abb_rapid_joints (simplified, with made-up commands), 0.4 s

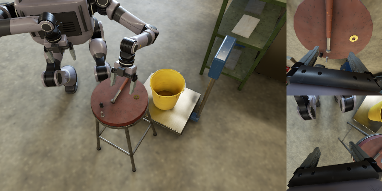R joints 112 5 -89 96 -67 91 -89, 340 29 710, 0 0 -100, 0 100 0, 94. L joints 59 51 -36 99 74 -94 -2, 516 298 651, 34 -25 -91, 60 80 1, 94. Torso joints 11. Camera 1127 317 1469, -55 7 -83, 14 99 -1
T_ROB_R: MoveAbsJ [112.5,5.4,-88.8,95.6,-67.4,91.0,-89.3], v10, fine, tool0;
T_ROB_R: g_MoveTo 94.0;
T_ROB_L: MoveAbsJ [58.6,51.5,-36.4,99.2,74.1,-94.4,-2.4], v10, fine, tool0;
T_ROB_L: g_MoveTo 94.0;
Set_torso [10.7];

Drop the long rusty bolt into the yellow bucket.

T_ROB_L: MoveAbsJ [50.6,56.1,-35.4,109.5,72.9,-90.5,5.5], v150, fine, tool0;
T_ROB_L: g_MoveTo 44.9;
